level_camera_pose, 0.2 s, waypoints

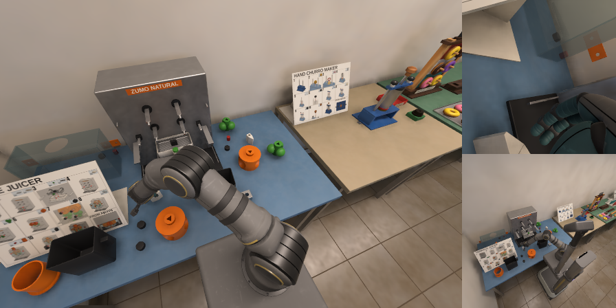R -342 719 384, 18 96 21, -73 -1 68, 42, tips 13 12 104, 18 66 106, 4 67 105. Base. Camera 785, 0 77 64, 100 0 0
R414680346518596521427499568042t500500500i500500500m500500500 B500500500

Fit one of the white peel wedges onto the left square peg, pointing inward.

R416685347518596521427499568042i500500499m500500499
